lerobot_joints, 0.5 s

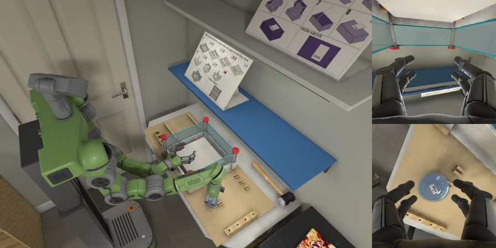R joints 21 8 61 38 52 -137 -5, 543 -376 86, 0 1 -100, 81 59 0, 78, tips 18 -47 147, 18 47 147, -18 47 147, -18 -47 146. L joints -56 -6 42 64 -58 -84 13, 557 -90 189, 97 24 -8, -24 97 -1, 79, tips 19 48 147, 18 -47 147, -18 -48 146, -18 48 147. Torso joints 689. Base. Camera 117 -812 1240, 36 61 -70, 86 -51 0
{"right_j1.pos": 21.1, "right_j2.pos": 7.9, "right_j3.pos": 61.3, "right_j4.pos": 38.2, "right_j5.pos": 52.1, "right_j6.pos": -137.1, "right_j7.pos": -5.2, "right_grip.pos": 62, "right_thumb_x.pos": 18.1, "right_thumb_y.pos": -46.8, "right_thumb_z.pos": 146.6, "right_index_x.pos": 18.4, "right_index_y.pos": 46.8, "right_index_z.pos": 146.7, "right_middle_x.pos": -18.4, "right_middle_y.pos": 46.7, "right_middle_z.pos": 146.7, "right_ring_x.pos": -18.4, "right_ring_y.pos": -46.7, "right_ring_z.pos": 146.5, "left_j1.pos": -56.1, "left_j2.pos": -6.1, "left_j3.pos": 41.6, "left_j4.pos": 64.3, "left_j5.pos": -57.7, "left_j6.pos": -84.1, "left_j7.pos": 12.9, "left_grip.pos": 63, "left_thumb_x.pos": 18.6, "left_thumb_y.pos": 47.9, "left_thumb_z.pos": 146.8, "left_index_x.pos": 18.4, "left_index_y.pos": -47.4, "left_index_z.pos": 146.8, "left_middle_x.pos": -18.4, "left_middle_y.pos": -47.9, "left_middle_z.pos": 146.4, "left_ring_x.pos": -18.4, "left_ring_y.pos": 47.8, "left_ring_z.pos": 146.5, "t1.pos": 689.1, "forward.pos": 0.0, "left.pos": 0.0, "turn_left.pos": 0.0}

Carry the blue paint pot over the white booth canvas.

{"right_j1.pos": 21.1, "right_j2.pos": 7.8, "right_j3.pos": 59.1, "right_j4.pos": 39.1, "right_j5.pos": 50.4, "right_j6.pos": -134.6, "right_j7.pos": -6.9, "right_grip.pos": 62, "right_thumb_x.pos": 18.1, "right_thumb_y.pos": -47.0, "right_thumb_z.pos": 146.6, "right_index_x.pos": 18.4, "right_index_y.pos": 47.2, "right_index_z.pos": 146.7, "right_middle_x.pos": -18.4, "right_middle_y.pos": 47.0, "right_middle_z.pos": 146.7, "right_ring_x.pos": -18.4, "right_ring_y.pos": -47.0, "right_ring_z.pos": 146.5, "left_j1.pos": -56.1, "left_j2.pos": -6.1, "left_j3.pos": 41.6, "left_j4.pos": 64.2, "left_j5.pos": -57.7, "left_j6.pos": -84.1, "left_j7.pos": 12.9, "left_grip.pos": 63, "left_thumb_x.pos": 18.7, "left_thumb_y.pos": 48.0, "left_thumb_z.pos": 146.9, "left_index_x.pos": 18.4, "left_index_y.pos": -47.7, "left_index_z.pos": 146.8, "left_middle_x.pos": -18.4, "left_middle_y.pos": -48.1, "left_middle_z.pos": 146.4, "left_ring_x.pos": -18.4, "left_ring_y.pos": 48.1, "left_ring_z.pos": 146.5, "t1.pos": 689.1, "forward.pos": 0.0, "left.pos": 0.0, "turn_left.pos": 0.0}
